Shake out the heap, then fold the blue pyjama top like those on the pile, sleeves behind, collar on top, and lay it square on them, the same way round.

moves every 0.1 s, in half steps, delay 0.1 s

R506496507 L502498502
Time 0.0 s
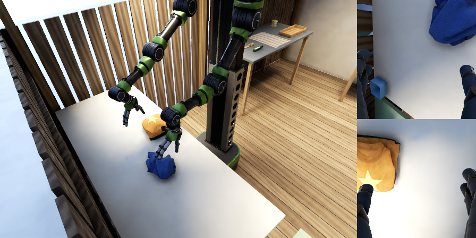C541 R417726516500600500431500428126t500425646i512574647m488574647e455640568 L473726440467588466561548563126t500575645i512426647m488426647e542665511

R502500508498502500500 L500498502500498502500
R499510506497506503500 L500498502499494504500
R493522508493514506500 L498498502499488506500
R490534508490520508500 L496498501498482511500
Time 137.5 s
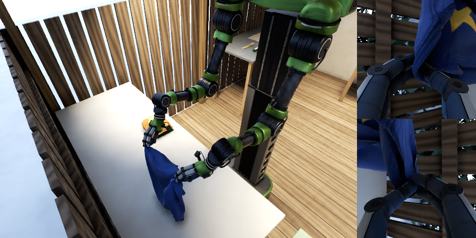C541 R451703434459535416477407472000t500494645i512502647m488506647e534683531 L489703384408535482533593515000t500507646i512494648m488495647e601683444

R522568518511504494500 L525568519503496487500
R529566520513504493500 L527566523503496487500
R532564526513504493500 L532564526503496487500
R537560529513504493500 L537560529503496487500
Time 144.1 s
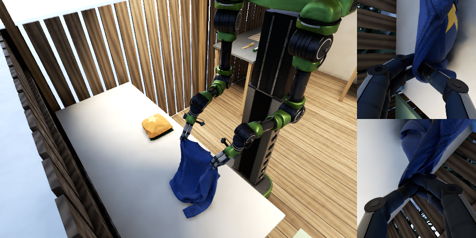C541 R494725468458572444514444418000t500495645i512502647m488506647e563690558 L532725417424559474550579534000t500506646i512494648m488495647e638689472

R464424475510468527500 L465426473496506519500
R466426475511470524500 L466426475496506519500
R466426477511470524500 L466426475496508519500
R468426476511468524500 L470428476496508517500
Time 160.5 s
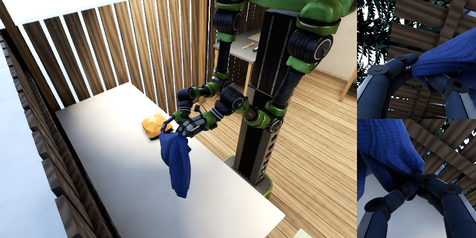C541 R472686439428523434436440549000t500495645i512502647m488506647e555689547 L496647398414502448493598516000t500506646i512494648m488495647e602686453

R458438534524494538500 L502554489524502507500
R460432531524494538500 L502556489524500509500
R464426524524494538500 L500558492524500509500
R469424519524494538500 L501560494524502509500
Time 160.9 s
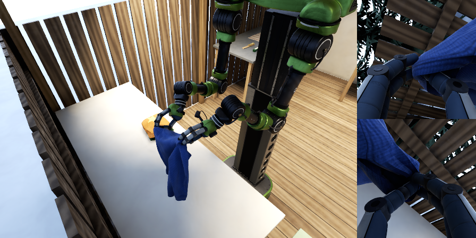C541 R466678443427518434447425539000t500495645i512502647m488506647e552689545 L496655396414505449490596527000t500506646i512494648m488496647e606687453

R478424511522494536500 L501560496526502509500
R484426503522494534500 L500560500529500510500
R489424498519496531500 L497562505533500511500
R492422491518496529500 L491562514537498512500
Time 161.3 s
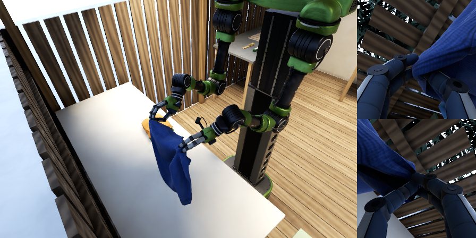C541 R461665445427511433463411525000t500495645i512502647m488506647e548688541 L496666395413509451485589542000t500506646i512494648m488496647e610688455

R495420487516498527500 L482564522540498514500
R495420485516498527500 L476564530542498515500
R496422482516500525500 L469562537542498515500
R498426482516500525500 L466558542542498515500
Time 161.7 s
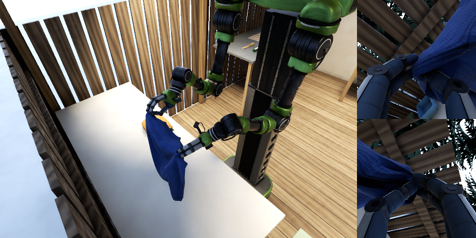C541 R460653443426507433477404516000t500495645i512502647m488506647e543686535 L493676398413513452478577560000t500506646i512494648m488496647e613688456

R500432482515500523500 L465552544542496515500
R500438482515498523500 L463548547542496515500
R502446481512498520500 L460540552542496515500
R502454483508500517500 L457536556543494517500
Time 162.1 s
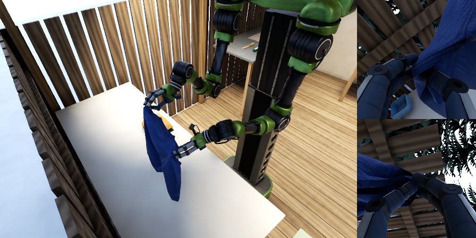C541 R460644440426503433487401509000t500495645i512502647m488506647e539684528 L488683404413516453472562573000t500506646i512494648m488496647e613688458

R504458483505500513500 L452530563541494518500
R506462482503500512500 L449528568541492518500
R510462479504500509500 L447524575541492518500
R510468479504500509500 L444522580541492518500
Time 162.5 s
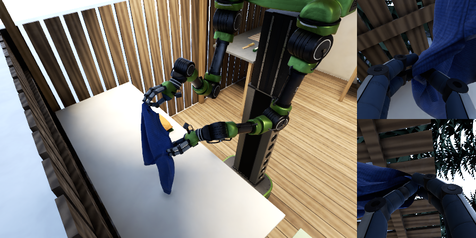C541 R460636437426499433496400505000t500495645i512502647m488506647e537682523 L479689414413519454463539585000t500506646i512494648m488496647e612688459

R512472479504500509500 L442516582539492518500
R512478481 L444512580536494517500
R511484485502500508500 L454508569530494514500
R510488488 L465504555523496509500
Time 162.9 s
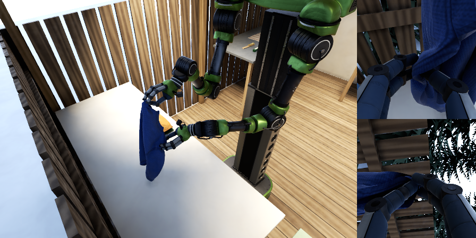C541 R461633433426498433500400503000t500495645i512502647m488506647e536680519 L470692426413520454457517589000t500506646i512494648m488496647e609688460

L479502535514498507500
hold
L498500509
L501498504
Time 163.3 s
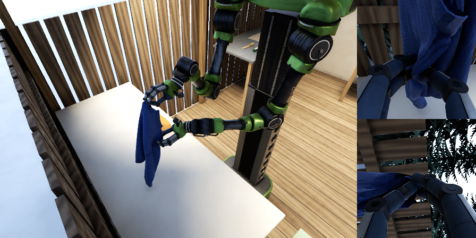C541 R462632432426497433502400503000t500495645i512502647m488506647e536680518 L466693431413521454455509589000t500506646i512494648m488496647e607687461

hold
hold
hold
hold
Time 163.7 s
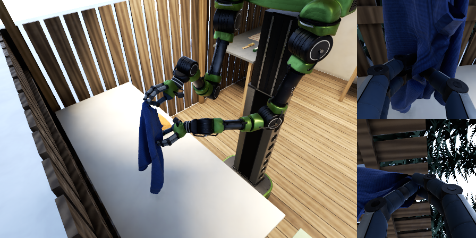C541 R462632432426497433502400503000t500495645i512502647m488506647e536680518 L466693432413520455455508589000t500506646i512494648m488496647e606687461

hold
R500500500
hold
hold
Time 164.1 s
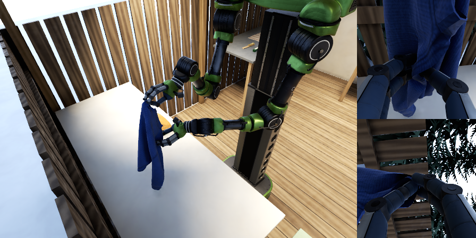C541 R462632432426497432502400503000t500495645i512502647m488506647e536680518 L466693432413520455455508589000t500506646i512494648m488496647e606687461

hold
hold
Lt500475485i500522488
Lt500484490i500514492m500511493
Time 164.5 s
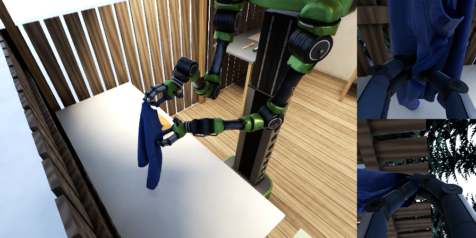C541 R462632432426497433502400503000t500495645i512502647m488506647e536680518 L466693432413520455455508589000t500506646i512494648m488496647e606687461

Lt500504497i500495497m500493498
Lt500518500i500480499m500480500
Lt500524501i500477500m500479501
Lm500480501
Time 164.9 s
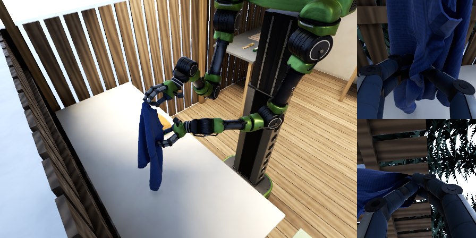C541 R462632432426497433502400503000t500495645i512502647m488506647e536680518 L466693432413520455455508589014t500516645i512485646m488485646e606687461

Lt500509500i500492500m500490500
Lm500496500
hold
hold
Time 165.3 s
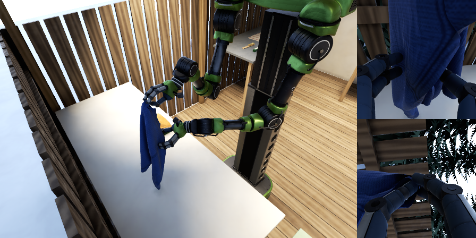C541 R462632432426497433502400503000t500495645i512502647m488506647e536680518 L466693432413520455455508589040t500529645i512472647m488472647e606687461

L511500506t500504500i500496500m500497500
L521502514501500504500t500510500i500490500m500491500
L538506523501500506500m500491500
L552508532502502510500
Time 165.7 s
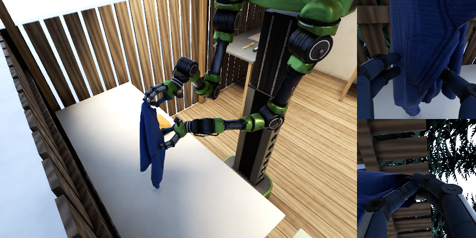C541 R462632432426497432502400503000t500495645i512502647m488506647e536680518 L468693433413520455455508589051t500535645i512467647m488467647e608688461

L566510539503502512500
L573510544503502514500
L573512544503502514500
L568512541503502512500
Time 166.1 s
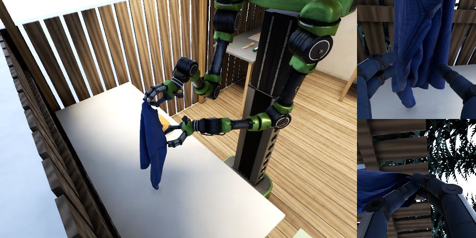C541 R462632432426497432502400503000t500495645i512502647m488506647e536680518 L477695438412515456456504590059t500539645i512463647m488463647e617689463

L557510535502502510500
L543506528502502508500
L528504516501500506500
hold
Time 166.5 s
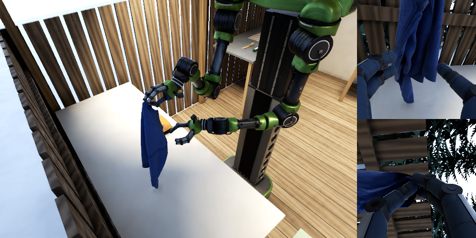C541 R462632432426497432502400503000t500495645i512502647m488506647e536680518 L485697443410512457457500590059t500539645i512463647m488463647e628690465

hold
hold
hold
hold
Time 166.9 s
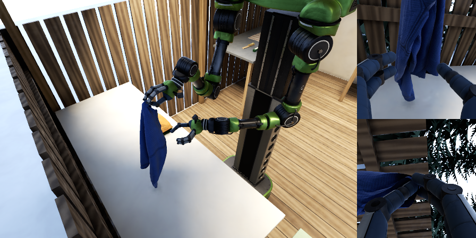C541 R462632432426497433502400503000t500495645i512502647m488506647e536680518 L486697444410511457456500590059t500539645i512463647m488463647e630690466

hold
R502498502 L501498504
hold
hold
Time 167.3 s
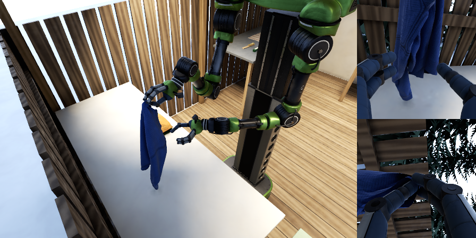C541 R462632432426497433502400503000t500495645i512502647m488506647e536680518 L486697444410511457456500590059t500539645i512463647m488463647e630690466

hold
hold
hold
hold
